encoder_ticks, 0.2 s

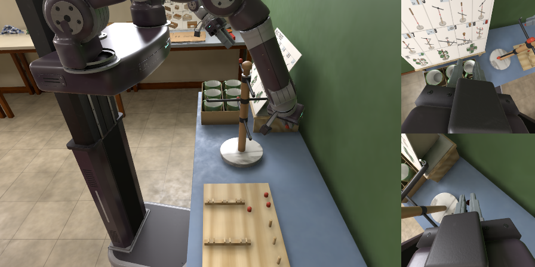R joints -12 65 26 63 -91 -31 49, 557 40 219, 24 58 -78, 89 -44 -5, 12. L joints 71 31 29 114 -92 -45 9, 309 433 351, 68 -18 -71, -25 -97 1, 26. Torso joints 928. Base. Camera 446 -699 686, -20 79 -58, 97 22 -4
1906,2784,2347,2765,1008,1695,2601,12,2861,2404,2376,3347,999,1536,2147,26,928,0,0,2048

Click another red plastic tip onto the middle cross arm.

1853,2723,2298,2830,915,1702,2687,0,2862,2404,2376,3347,999,1535,2147,26,928,0,0,2048
